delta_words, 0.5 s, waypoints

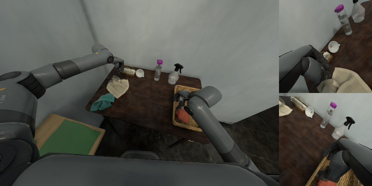R 235 502 299, -14 99 -9, 10 10 99, 43, tips 17 17 124, 26 77 125, 6 76 125, -15 77 121. L -150 474 580, 0 100 -3, -57 -3 -82, 6, tips 16 -35 124, 25 -58 125, 6 -58 124, -14 -58 121. Base. Head 3 53. Camera 1357, 0 80 61, 100 0 0

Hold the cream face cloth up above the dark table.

R right 0 tipaway 0 close 1t500500500i500500500m500501500r500500500 L right 16 down 67 away 28 tipnear 1 ccw 1 open 17t500509500i500491500m500491500r500491500
